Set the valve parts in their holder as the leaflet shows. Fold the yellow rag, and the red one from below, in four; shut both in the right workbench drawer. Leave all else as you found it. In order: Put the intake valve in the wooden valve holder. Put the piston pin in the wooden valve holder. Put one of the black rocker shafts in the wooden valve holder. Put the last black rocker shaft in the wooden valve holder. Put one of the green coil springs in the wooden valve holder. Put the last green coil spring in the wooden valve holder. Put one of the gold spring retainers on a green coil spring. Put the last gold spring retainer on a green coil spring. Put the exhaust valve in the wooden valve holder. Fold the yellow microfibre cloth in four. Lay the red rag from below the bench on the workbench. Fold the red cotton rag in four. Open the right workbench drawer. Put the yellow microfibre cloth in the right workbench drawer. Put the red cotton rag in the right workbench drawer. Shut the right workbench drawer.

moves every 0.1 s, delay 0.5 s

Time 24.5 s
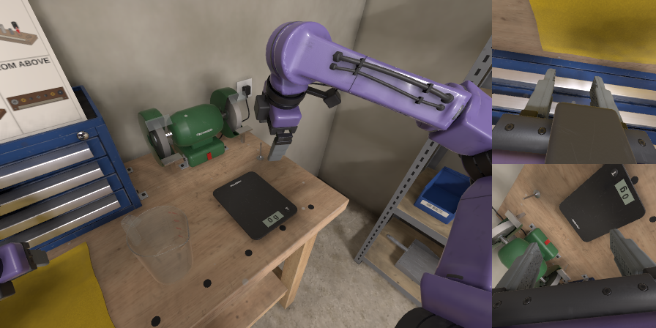C540 R513572359489592537519539410093e594547311 L393608301468582547418501443051e377543201 E475540

R503512520510481487495
R503512520510481487500
R503513520510482487495
R503513520510482487500
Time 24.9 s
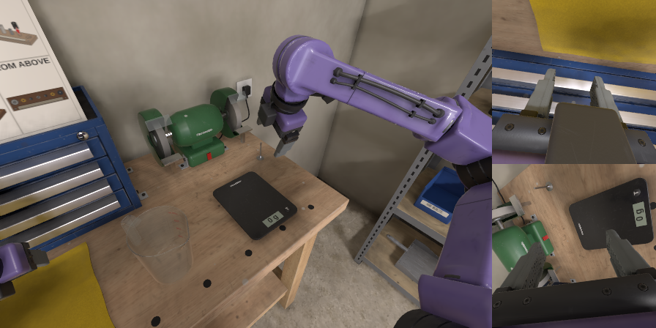C540 R515577367488589544546544423080e595553313 L393608301468582547418501443051e377543201 E475540

R503512520510481487495
R503512520510481487500
R502512520511481488495
R502512520511481488500
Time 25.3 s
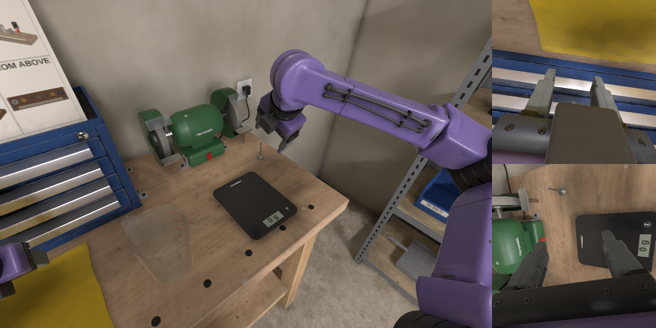C540 R515581374491585552568543441070e595556314 L393608301468582547418501443051e377543201 E475540

R502512520510481487495e505513500
R502512520510481487500e503513501
R502512520510481487495
R502512520510481487500
